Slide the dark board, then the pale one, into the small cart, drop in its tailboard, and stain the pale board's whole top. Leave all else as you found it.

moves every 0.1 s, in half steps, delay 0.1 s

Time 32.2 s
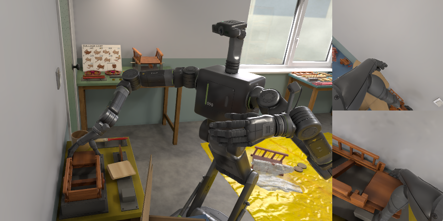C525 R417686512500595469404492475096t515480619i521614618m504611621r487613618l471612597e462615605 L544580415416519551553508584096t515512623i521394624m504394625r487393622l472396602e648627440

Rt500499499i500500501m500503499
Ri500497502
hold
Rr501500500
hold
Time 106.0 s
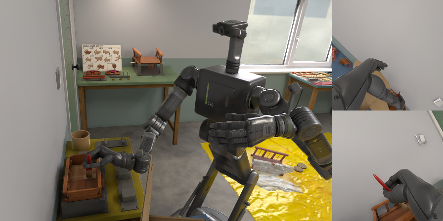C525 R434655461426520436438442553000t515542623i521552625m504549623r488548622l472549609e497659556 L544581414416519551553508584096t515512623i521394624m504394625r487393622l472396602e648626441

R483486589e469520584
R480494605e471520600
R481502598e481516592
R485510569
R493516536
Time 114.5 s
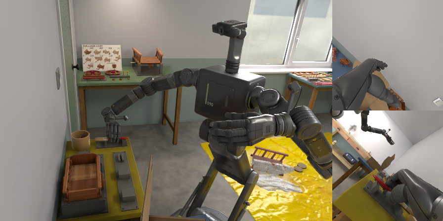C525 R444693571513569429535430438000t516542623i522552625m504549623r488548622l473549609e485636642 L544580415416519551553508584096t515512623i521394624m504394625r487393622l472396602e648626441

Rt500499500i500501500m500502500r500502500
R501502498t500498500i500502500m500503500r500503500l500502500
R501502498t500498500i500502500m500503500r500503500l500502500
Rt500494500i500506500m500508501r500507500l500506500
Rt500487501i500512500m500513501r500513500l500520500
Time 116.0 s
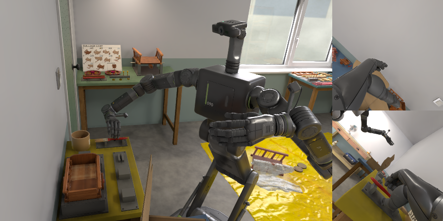C525 R444689575513570429535430438036t515517625i521568625m504568625r488569622l472571609e485633644 L544580415416519551553508584096t515512623i521394624m504394625r487393622l472396602e648626440

R507438519511498499500t500494499i500513500m500513500r500511500l500513500
R515422513518498500500t500499499m500511500r500511500
R522410508523496498500
R526408504525496498500t500502500
R524418503524498497500
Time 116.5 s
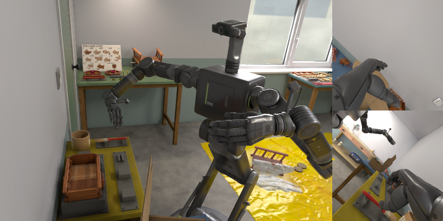C525 R447672580515579440536439429055t515511624i521581625m504581625r488582622l472584609e483608650 L544580415416519551553508584096t515512623i521394624m504394625r487393622l472396602e648626440

R519438503518498497500
R511456502511498499500
R506478502506500500500
hold
hold
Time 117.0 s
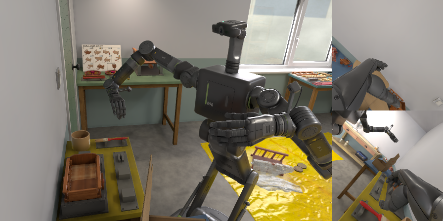C525 R450661581516585450536448422055t515512624i521581625m504582625r488582622l472584609e482582645 L544580415416519551553508584096t515512623i521394624m504394625r487393622l472396602e648626441

hold
hold
hold
hold
R501498496
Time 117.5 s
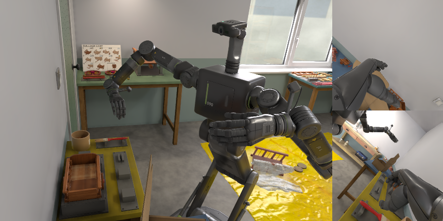C525 R450661581516585450536448423055t515512624i521581625m504582625r488582622l472584609e482582645 L544580415416519551553508584096t515512623i521394624m504394625r487393622l472396602e648626440

hold
hold
hold
hold
hold
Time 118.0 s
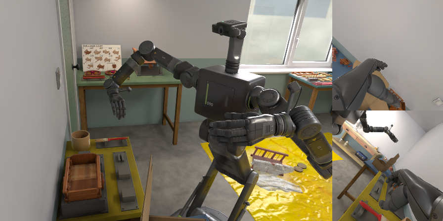C525 R450661581516585450536448423055t515512624i521581625m504582625r488582622l472584609e482582645 L544580415416519551553508584096t515512623i521394624m504394625r487393622l472396602e648626440

hold
hold
hold
hold
hold
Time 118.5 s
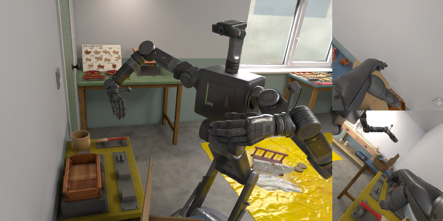C525 R450661581516585450536448423055t515512624i521581625m504582625r488582622l472584609e482582645 L544580415416519551553508584096t515512623i521394624m504394625r487393622l472396602e648626441

hold
hold
hold
hold
hold
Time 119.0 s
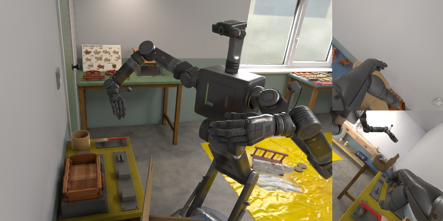C525 R450661581516585450536448423055t515512624i521581625m504582625r488582622l472584609e482582645 L544580415416519551553508584096t515512623i521394624m504394625r487393622l472396602e648626441

done
